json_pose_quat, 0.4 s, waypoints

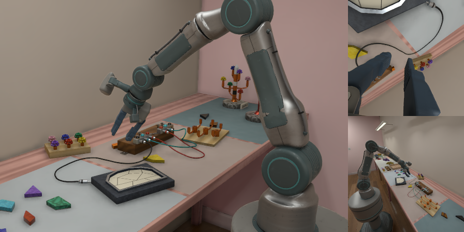R 639 -49 133, 54 -5 -84, 74 51 45, 36. Base. Camera -200 1020 604, 48 -83 -29, -86 -51 3
{"arm": {"position": [0.639, -0.049, 0.133], "rotation": [0.257, 0.482, 0.829, 0.120], "gripper": 0.036}, "base": [0.000, 0.000, 0.000]}

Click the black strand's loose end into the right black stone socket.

{"arm": {"position": [0.648, 0.028, 0.126], "rotation": [0.198, 0.659, 0.706, 0.171]}}
